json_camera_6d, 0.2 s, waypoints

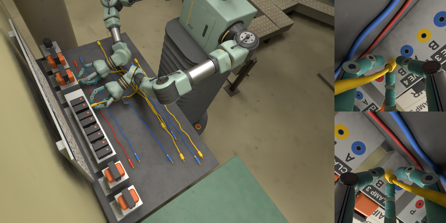R -432 -162 1058, -86 51 -1, 51 86 -5, 24, tips 0 -20 147, 17 10 146, -17 10 146. L -346 -36 1006, -79 61 -5, 52 63 -58, 24, tips 0 20 146, 17 -10 147, -17 -10 147. Base. Camera 962, 15 -47 -87
{"right": {"position": [-0.432, -0.162, 1.058], "rotation": [0.019, 0.045, 0.999, 0.506, 0.861, -0.048], "gripper": 0.024, "thumb": [0.000, -0.020, 0.147], "index": [0.017, 0.010, 0.146], "middle": [-0.017, 0.010, 0.146]}, "left": {"position": [-0.346, -0.036, 1.006], "rotation": [0.317, 0.484, 0.816, 0.522, 0.629, -0.576], "gripper": 0.024, "thumb": [0.000, 0.020, 0.146], "index": [0.017, -0.010, 0.147], "middle": [-0.017, -0.010, 0.147]}, "base": [0.000, 0.000, 0.000]}

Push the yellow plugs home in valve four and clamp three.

{"right": {"position": [-0.432, -0.162, 1.058], "rotation": [0.004, 0.049, 0.999, 0.505, 0.862, -0.044], "gripper": 0.024, "thumb": [0.000, -0.020, 0.147], "index": [0.018, 0.010, 0.147], "middle": [-0.018, 0.010, 0.146]}, "left": {"position": [-0.347, -0.036, 1.006], "rotation": [0.307, 0.494, 0.814, 0.526, 0.625, -0.577], "gripper": 0.024, "thumb": [0.000, 0.020, 0.146], "index": [0.019, -0.010, 0.147], "middle": [-0.017, -0.010, 0.147]}, "base": [0.000, 0.000, 0.000]}
